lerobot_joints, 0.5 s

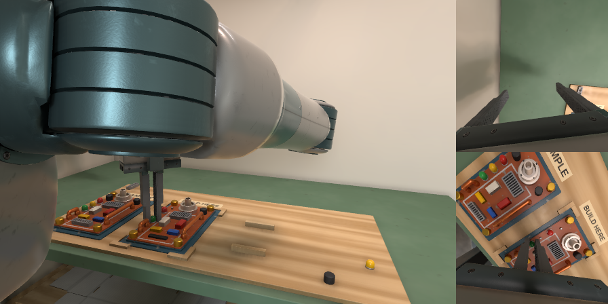R joints 79 28 -84 118 -99 95 51, 497 -73 32, 0 0 -100, 63 -78 0, 14. L joints 93 23 -89 47 -90 92 -152, 804 276 112, 0 0 -100, 8 -100 0, 128. Torso joints 663. Base. Camera -135 -332 328, 97 13 -20, 14 -99 3
{"right_j1.pos": 78.8, "right_j2.pos": 27.5, "right_j3.pos": -83.8, "right_j4.pos": 118.3, "right_j5.pos": -98.7, "right_j6.pos": 95.4, "right_j7.pos": 50.8, "right_grip.pos": 11, "left_j1.pos": 92.7, "left_j2.pos": 23.3, "left_j3.pos": -89.4, "left_j4.pos": 46.6, "left_j5.pos": -89.5, "left_j6.pos": 92.5, "left_j7.pos": -151.8, "left_grip.pos": 100, "t1.pos": 663.1, "forward.pos": 0.0, "left.pos": 0.0, "turn_left.pos": 0.0}

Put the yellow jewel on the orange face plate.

{"right_j1.pos": 80.0, "right_j2.pos": 27.5, "right_j3.pos": -82.9, "right_j4.pos": 118.7, "right_j5.pos": -97.0, "right_j6.pos": 96.3, "right_j7.pos": 51.1, "right_grip.pos": 23, "left_j1.pos": 92.7, "left_j2.pos": 23.3, "left_j3.pos": -89.4, "left_j4.pos": 46.6, "left_j5.pos": -89.5, "left_j6.pos": 92.5, "left_j7.pos": -151.8, "left_grip.pos": 100, "t1.pos": 663.1, "forward.pos": 0.0, "left.pos": 0.0, "turn_left.pos": 0.0}
